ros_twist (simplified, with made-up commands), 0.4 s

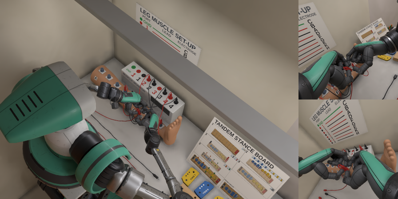R 379 -11 1076, 0 91 -42, 100 0 -1, 8, tips 18 30 106, 18 61 108, 6 45 63, -10 43 56, -22 42 51. L 380 -5 1077, 9 -39 -92, -90 36 -24, 2, tips 18 -34 106, 18 -57 108, 7 -44 71, -10 -40 63, -21 -39 57. Base. Camera -258 -614 2420, 44 38 -81, 71 -70 6

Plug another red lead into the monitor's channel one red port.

right_twist: {linear: {x: 0.001, y: -0.038, z: 0.015}, angular: {x: 0.00, y: 0.00, z: 0.00}}
right_gripper: {position: 0.013}
right_thumb: {thumb_x: 0.000, thumb_y: 0.003, thumb_z: -0.002}
right_index: {index_x: 0.001, index_y: 0.004, index_z: 0.000}
right_middle: {middle_x: 0.000, middle_y: -0.001, middle_z: 0.021}
right_ring: {ring_x: 0.001, ring_y: -0.004, ring_z: 0.012}
right_little: {little_x: 0.002, little_y: -0.004, little_z: 0.017}
left_twist: {linear: {x: 0.000, y: 0.000, z: 0.001}, angular: {x: 0.00, y: 0.00, z: 0.00}}
left_gripper: {position: 0.000}
left_thumb: {thumb_x: -0.001, thumb_y: -0.002, thumb_z: 0.001}
left_index: {index_x: 0.000, index_y: 0.004, index_z: 0.001}
left_middle: {middle_x: 0.000, middle_y: 0.000, middle_z: -0.012}
left_ring: {ring_x: 0.000, ring_y: -0.001, ring_z: -0.011}
left_little: {little_x: -0.001, little_y: -0.002, little_z: -0.008}
cmd_vel: {linear: {x: 0.000, y: 0.000}, angular: {z: 0.000}}
